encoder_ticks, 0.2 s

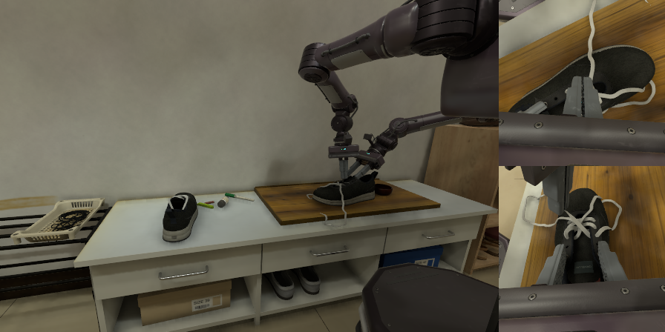R joints 55 29 -82 73 -45 18 -150, 489 32 530, -8 77 -64, 99 10 0, 41. L joints 84 23 -110 81 -71 9 120, 455 103 540, -21 -3 -98, 47 88 -13, 1. Torso joints 471. Base. Camera -331 704 808, 94 -25 -25, -25 -97 2
2679,2379,1113,2883,1535,2258,341,41,2998,2306,798,2968,1235,2146,3412,1,471,0,0,2048

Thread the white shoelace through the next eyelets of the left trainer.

2680,2379,1112,2882,1533,2255,341,40,3048,2297,749,3052,1229,2073,3387,0,471,0,0,2048
